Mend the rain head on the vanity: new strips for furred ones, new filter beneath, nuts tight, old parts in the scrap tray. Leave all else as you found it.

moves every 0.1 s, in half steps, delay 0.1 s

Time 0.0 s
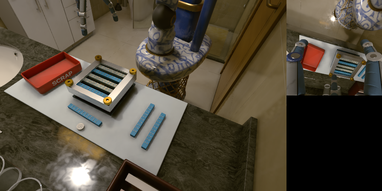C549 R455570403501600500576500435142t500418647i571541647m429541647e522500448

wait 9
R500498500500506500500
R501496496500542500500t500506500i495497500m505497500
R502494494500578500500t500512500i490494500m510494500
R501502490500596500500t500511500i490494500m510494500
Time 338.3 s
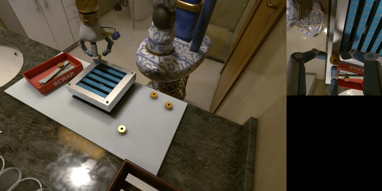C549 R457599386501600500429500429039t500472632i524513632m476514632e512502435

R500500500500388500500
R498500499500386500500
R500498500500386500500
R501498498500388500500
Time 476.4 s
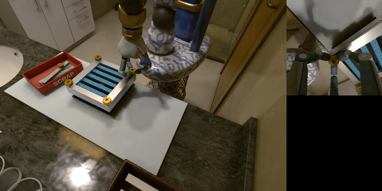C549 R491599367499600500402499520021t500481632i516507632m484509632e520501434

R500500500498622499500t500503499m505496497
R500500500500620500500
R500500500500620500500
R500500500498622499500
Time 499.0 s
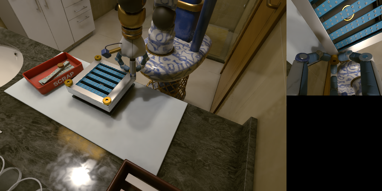C549 R492599367500600500499500600021t500482632i516509632m483508633e520501435

hold
R500500500500500500500
hold
hold
R500500500500496500500t500501500i498499499m503499499
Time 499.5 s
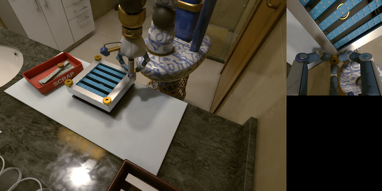C549 R492599367500600500505500600021t500482632i516509632m483508633e520501435

R500500500500484500500t500500501i499500500m501500500
R500500500500448500500t500499500i501500500m499500500
R500500500500410500500t500498500i501501500m498501500
R500500500500390500500t500498499i502501499
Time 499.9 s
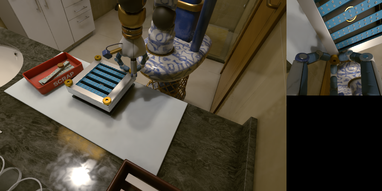C549 R492599367500600500469500595025t500480633i518510633m482508633e520501435

R500500500499386502500t500497499i503501499m498502499
R500500500499386502500t500494500i506503500m494505500
R500500500502386501500m495504500
R498500499502386501500t500496501
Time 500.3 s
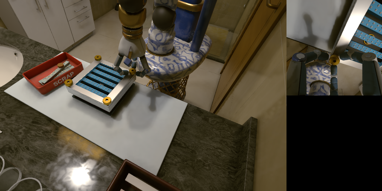C549 R492599367500600500413500550034t500475632i522512632m478512633e520501435

R500500500500386500500
R500498500500386500500t500499500
R500498500500386500500
R501500498502386501500
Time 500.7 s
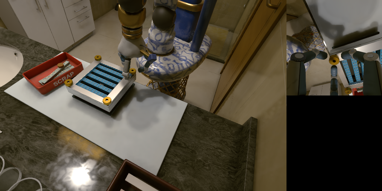C549 R492599367500600500405500469039t500473633i524514633m476513633e519501435

R500500500501386502500
R498500499500386500500
R500500500500386500500
R500500500500386500500
